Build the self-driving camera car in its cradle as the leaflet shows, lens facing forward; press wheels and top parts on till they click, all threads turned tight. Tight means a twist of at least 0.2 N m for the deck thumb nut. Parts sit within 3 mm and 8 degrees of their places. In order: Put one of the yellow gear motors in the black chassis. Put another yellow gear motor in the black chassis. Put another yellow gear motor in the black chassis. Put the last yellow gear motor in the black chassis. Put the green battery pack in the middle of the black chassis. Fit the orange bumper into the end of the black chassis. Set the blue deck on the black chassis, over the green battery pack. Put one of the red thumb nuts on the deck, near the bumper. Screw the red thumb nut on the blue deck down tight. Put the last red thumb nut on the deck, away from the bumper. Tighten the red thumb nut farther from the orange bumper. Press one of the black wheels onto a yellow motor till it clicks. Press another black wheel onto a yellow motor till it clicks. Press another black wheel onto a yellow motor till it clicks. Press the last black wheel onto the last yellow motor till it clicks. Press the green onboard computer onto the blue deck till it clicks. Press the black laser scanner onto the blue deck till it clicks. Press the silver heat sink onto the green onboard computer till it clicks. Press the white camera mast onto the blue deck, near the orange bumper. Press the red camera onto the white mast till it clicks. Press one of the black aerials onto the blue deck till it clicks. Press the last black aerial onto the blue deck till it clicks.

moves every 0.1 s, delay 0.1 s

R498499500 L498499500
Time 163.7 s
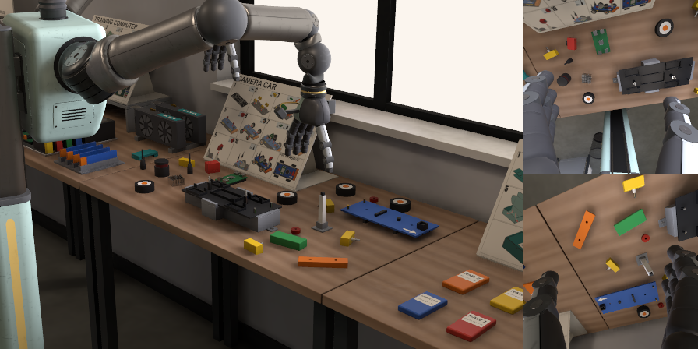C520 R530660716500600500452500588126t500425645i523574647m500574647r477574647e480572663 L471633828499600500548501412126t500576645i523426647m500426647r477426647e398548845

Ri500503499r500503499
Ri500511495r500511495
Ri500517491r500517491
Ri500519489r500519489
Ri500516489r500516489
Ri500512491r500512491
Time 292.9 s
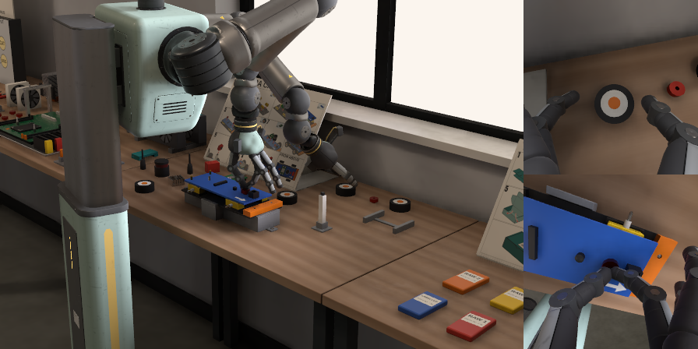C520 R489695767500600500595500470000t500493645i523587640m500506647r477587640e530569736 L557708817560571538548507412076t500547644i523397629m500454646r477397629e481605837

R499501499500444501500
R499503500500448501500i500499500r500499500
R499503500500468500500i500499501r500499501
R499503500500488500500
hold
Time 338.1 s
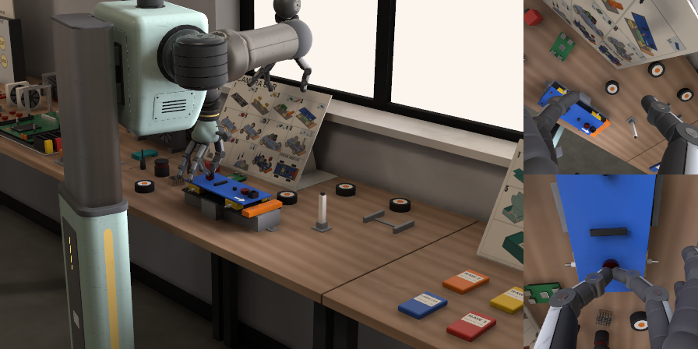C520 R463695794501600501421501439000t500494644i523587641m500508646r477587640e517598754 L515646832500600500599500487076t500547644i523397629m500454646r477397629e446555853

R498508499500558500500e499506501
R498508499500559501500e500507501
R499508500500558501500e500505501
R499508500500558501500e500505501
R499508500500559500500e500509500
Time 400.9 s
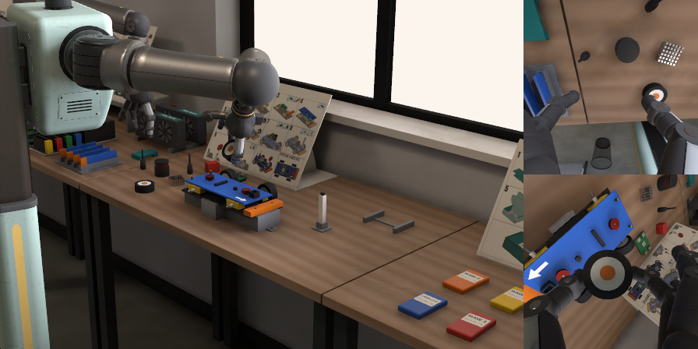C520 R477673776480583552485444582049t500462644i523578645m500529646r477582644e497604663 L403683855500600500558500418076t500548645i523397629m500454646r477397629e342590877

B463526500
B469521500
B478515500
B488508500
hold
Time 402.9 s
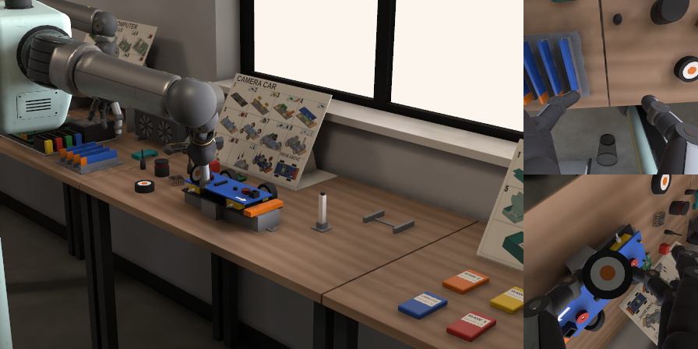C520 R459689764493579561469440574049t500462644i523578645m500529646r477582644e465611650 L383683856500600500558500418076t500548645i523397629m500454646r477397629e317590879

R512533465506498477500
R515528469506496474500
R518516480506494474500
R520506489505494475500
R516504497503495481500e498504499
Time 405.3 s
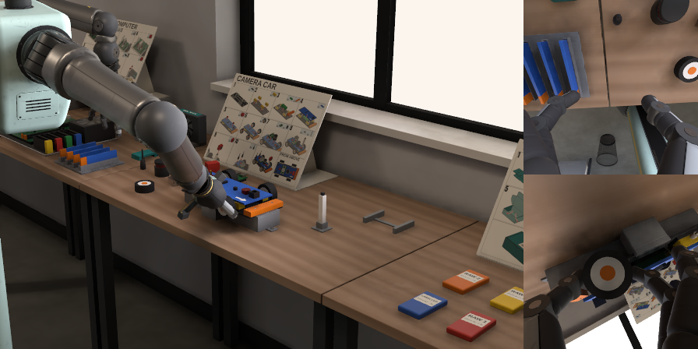C520 R475706751528563573430461560049t500462644i523578645m500529646r477582644e452619634 L383683857500600500558500418076t500548645i523397629m500454646r477397629e317590879

R499499499
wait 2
R502499502
R505499505
R506499506
R508498508
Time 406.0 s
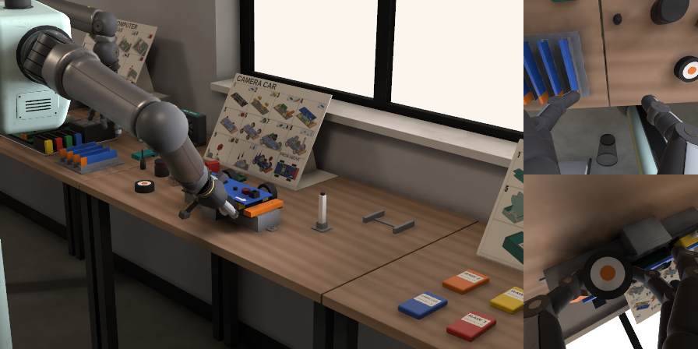C520 R475706752528563573430461560049t500463644i523578645m500529646r477582644e453619635 L383683856500600500558500418076t500548645i523397629m500454646r477397629e317590879

R510498510
R512498512
R512498512
R511498511501500498500
R507498507
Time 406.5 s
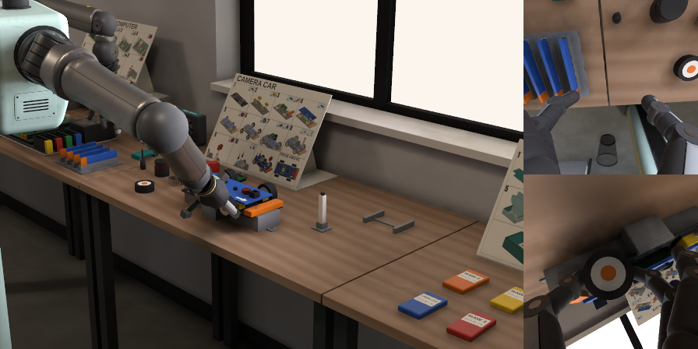C520 R476706752527563572431461560049t500463644i523578645m500530646r477582644e453620636 L382683856500600500558500418076t500548645i523397629m500454646r477397629e318590879

R502498503
R498498500
R495498497
R495498498
hold
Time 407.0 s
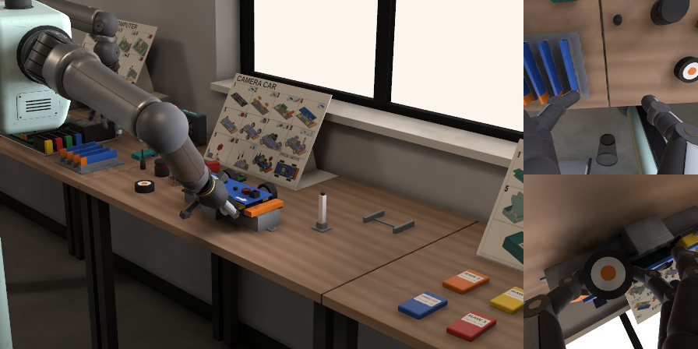C520 R476706752528563573430462560049t500463644i523578645m500529646r477582644e452619634 L383684857500600500558500419076t500548645i523397629m500454646r477397629e317590879

hold
hold
hold
R499499499500500500500t500524494m500465486r500499500
Rt500506499m500491498r500499500
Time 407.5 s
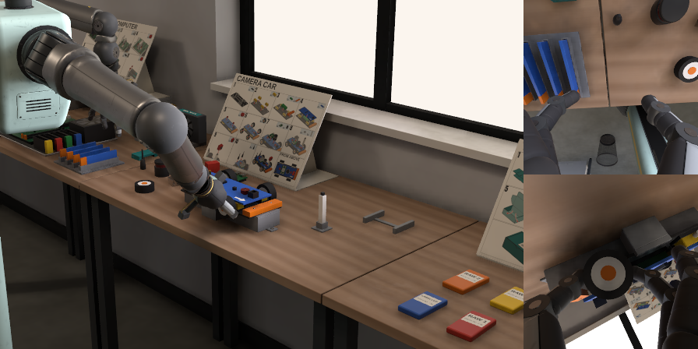C520 R475706752528563573430461560049t500463644i523578645m500530646r477582644e452619634 L383683857500600500558500418076t500548645i523397629m500454646r477397629e317590879

R500499499t500499500m500500501r500501500
R500499500m500501500r500501500
Rt500499500
R501498500501500500500
R501491500t500497500m500502500
R500484500t500493500i500510495m500510500r500508495
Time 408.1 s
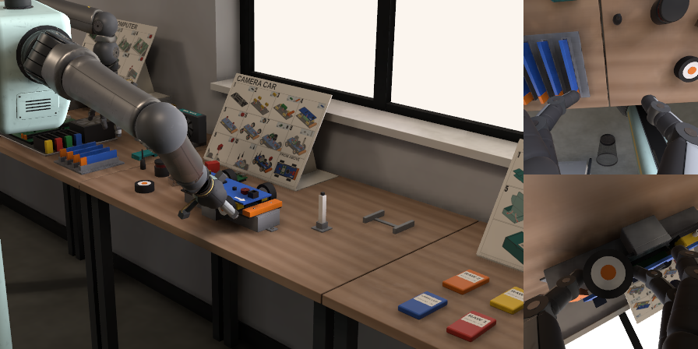C520 R475705752528562573430461560054t500460644i523578645m500532647r477582644e452619634 L383683856500600500558500418076t500548645i523397629m500454646r477397629e317590879

R499480500t500488501i500514492m500514500r500511493
R498480499i500516490m500510500r500512492
R499488499t500496501i500513491r500511492
Rt500501500i500510493r500510492
R499499500t500503500i500507495
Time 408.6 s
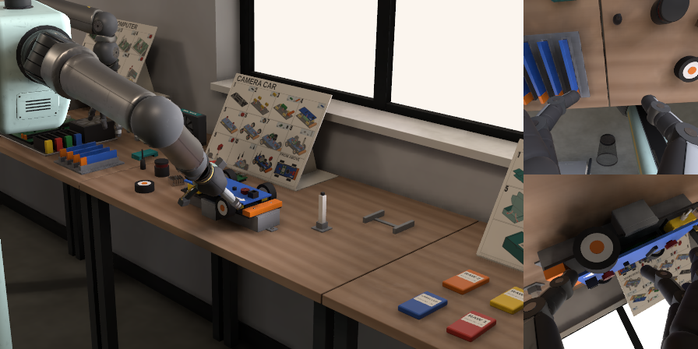C520 R475697752528562573430461560077t500450645i523594636m500544647r477595636e451615631 L383683856500600500558500418076t500548645i523397629m500454646r477397629e317590879

Rt500503500i500505496r500504496
R500498499499500500500m500498500r500502498 L500500498499500501500
R502491497496500502500t500505500i500502498m500495500 L506504492496498504500
R505484495492500504500t500508500i500501499m500492500r500501499 L515509484491495509500
R511483492486500506500t500510500m500490500e512481508 L523514476487493514500
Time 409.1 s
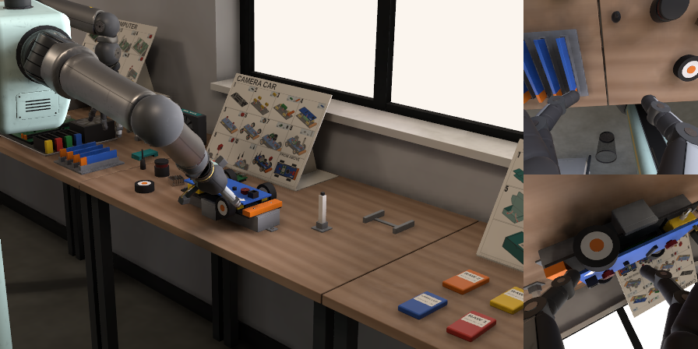C520 R476695752527564572431462561072t500453645i523602630m500543647r477602630e451614631 L384684855497600497559499419076t500548645i523397629m500454646r477397629e321590880

R517485488480500507500t500511500m500489500e520481519 L528518471484491518500
R520487486477500508500t500511500m500488500 L531520468483491520500
R519490486476500509500t500512500m500494500 L530520467484491520500
R518490486476500509500t500507500m500495500 L528519467485491520500
R517490486476500509500t500505500m500496500 L527520467485492521500e575523465
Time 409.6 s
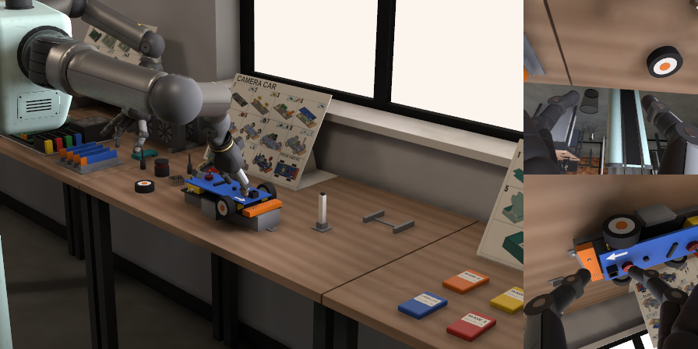C520 R484688745518588545435476572043t500468645i523602629m500528647r477602629e460606641 L398694839467589467571501430076t500548645i523397629m500454646r477397629e359592876

R517490487476500509500t500504499m500494499 L525521469486493520500e574525456
R517492488477500509500t500512496i500496503m500482494r500498502 L524521473488494518500e567529448
R513493490481500508500t500501500i500501500m500499500r500501500e517482546 L516522481492496512500e549525455
R508495492486500506500t500500501e511481538 L508519490497498505500
R504494497493500502500e506486522 L502509496499499501500
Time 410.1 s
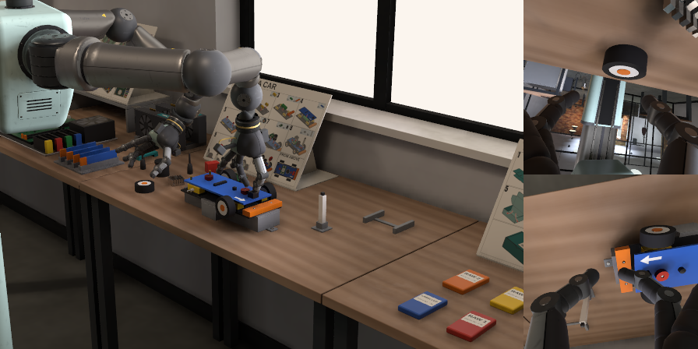C520 R493685737502600507437496578021t500477643i523601630m500516644r477602629e472597664 L411706824445562444577512437076t500548645i523397629m500454646r477397629e394606854

Rm500504501
R499500500499500500500
R499501500
hold
hold
